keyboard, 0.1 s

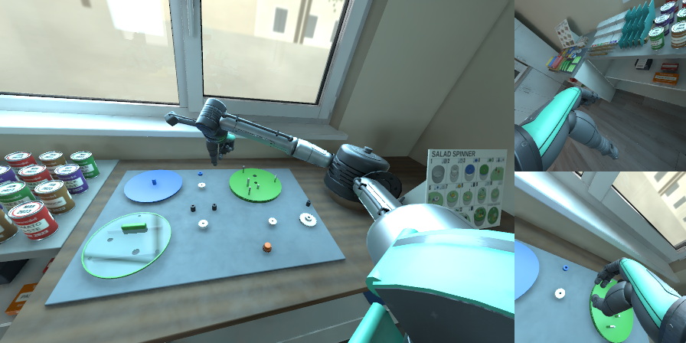R -96 328 540, 1 100 9, 4 -9 100, 20, tips 16 31 123, 23 66 124, 6 66 124, -10 40 65, -21 40 59. L -522 253 -127, 0 100 0, 93 0 -36, 96, tips 15 12 123, 21 -106 124, 4 -106 125, -13 -107 122, -28 -104 102. Base. Head -39 25. Camera 465, 7 55 83, 99 -13 0

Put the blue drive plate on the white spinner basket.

R> a23 f4 s3 q4 z9
